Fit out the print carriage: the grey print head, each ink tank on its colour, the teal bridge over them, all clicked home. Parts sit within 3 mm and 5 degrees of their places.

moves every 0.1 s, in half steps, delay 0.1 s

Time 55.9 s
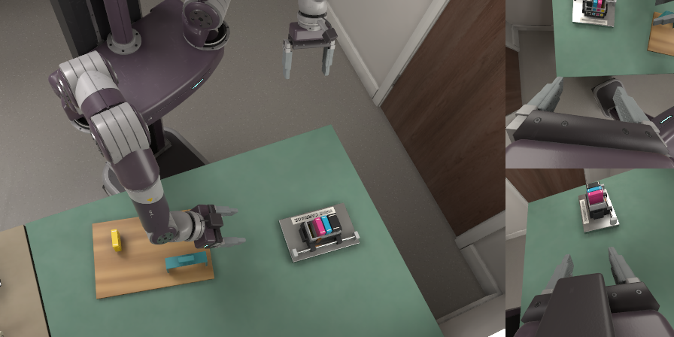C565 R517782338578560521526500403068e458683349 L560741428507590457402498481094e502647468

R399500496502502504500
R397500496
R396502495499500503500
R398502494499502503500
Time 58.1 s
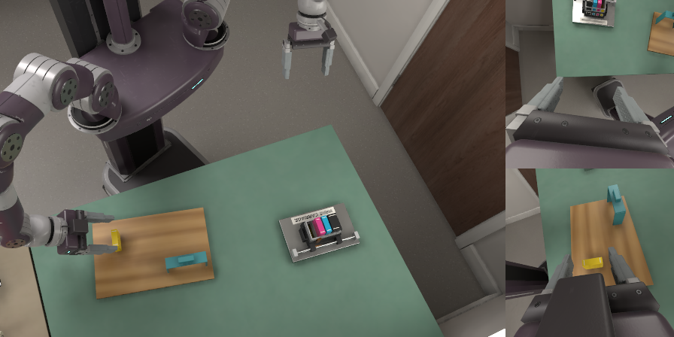C565 R442786332575564517522500402068e406684345 L560741428507590457402499481094e502647468

R501518502
R501528502
R501534502
R501530502
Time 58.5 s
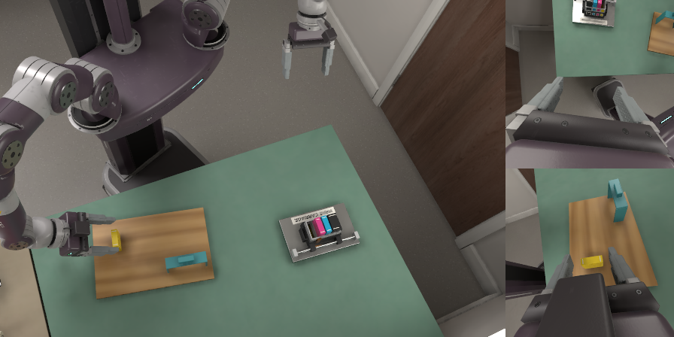C565 R442791333575564517522500403068e405687343 L560741428507590457402499481094e502647468

R501522502
R501510502
hold
hold
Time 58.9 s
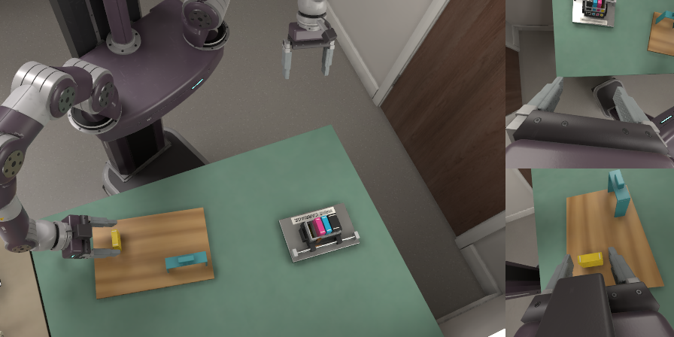C565 R442795332575564517522500402068e405691340 L560741428507590457402499481094e502647468

R501500502500500500460
R501500502500500500460
R498498501500500500460
R499498503500500500460
R501498502500500500490
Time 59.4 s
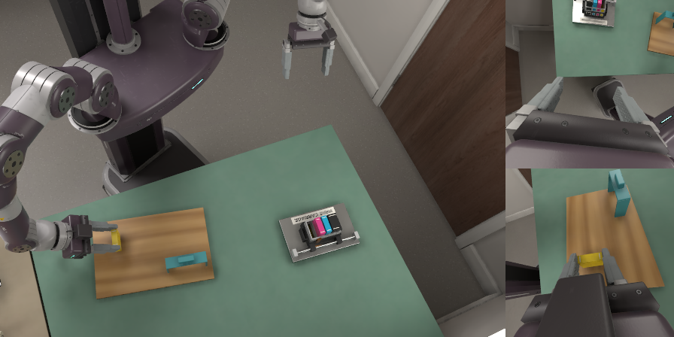C565 R442795332575564517522500402045e405691340 L560741428507590457402499481094e502647468

R501498502500500500490
R501498502500500500490
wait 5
R501482502
R505466502
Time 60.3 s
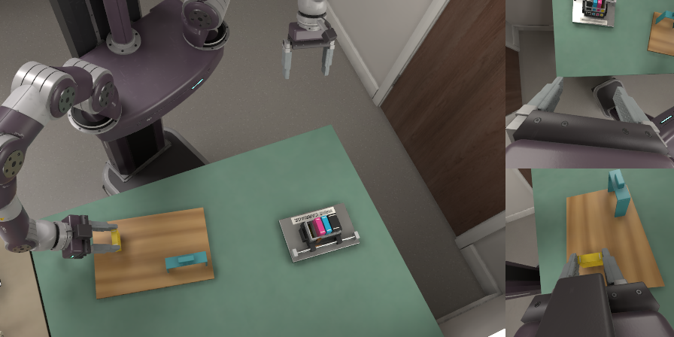C565 R442795333575564517522500402045e405691340 L560741428507590457402499481094e502647468

R526450504
R553444506
R578456508
R594476508499498498500
